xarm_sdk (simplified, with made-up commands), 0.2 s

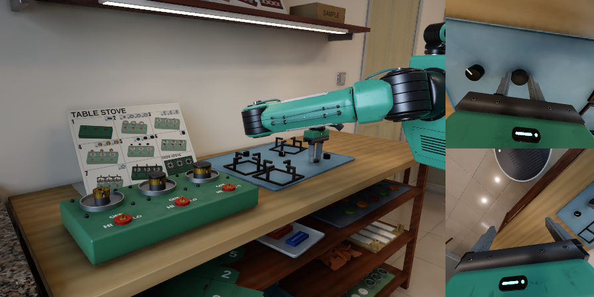R 341 -199 295, 0 0 -100, 28 96 0, 110. L 525 157 21, 0 0 -100, -32 95 0, 37. Base. Camera -522 961 381, 91 -35 -24, -36 -93 0
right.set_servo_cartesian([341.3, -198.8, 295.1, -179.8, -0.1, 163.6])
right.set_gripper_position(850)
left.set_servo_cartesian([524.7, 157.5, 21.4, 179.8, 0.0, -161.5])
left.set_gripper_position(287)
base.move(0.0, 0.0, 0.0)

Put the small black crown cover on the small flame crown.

right.set_servo_cartesian([341.5, -198.9, 295.0, -179.8, -0.1, 163.6])
left.set_servo_cartesian([524.8, 157.6, 20.5, 179.8, -0.1, -161.5])
left.set_gripper_position(208)
base.move(0.1, 0.0, 0.0)
